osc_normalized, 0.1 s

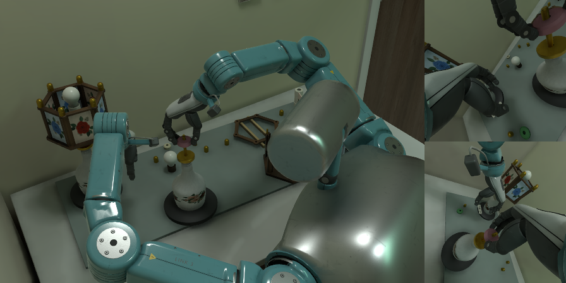R 563 6 243, 0 -1 -100, 94 34 -1, 30, tips 15 24 124, 24 68 125, 6 69 125. L 667 101 174, 0 0 -100, -72 70 0, 54, tips 15 -13 124, 23 -81 126, 6 -82 125. Base. Camera -67 679 927, 50 -62 -60, -80 -60 -5

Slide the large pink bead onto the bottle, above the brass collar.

[0.001, 0.000, -0.068, 0.000, 0.000, 0.000, 0.68, 0.000, 0.000, 0.000, 0.000, 0.000, 0.000, 0.000, 0.000, 0.000, 0.000, 0.000, 0.000, 0.000, 0.000, 0.000, -0.13, 0.000, 0.000, 0.000, 0.000, 0.000, 0.000, 0.000, 0.000, 0.000, 0.000, 0.000, 0.000]
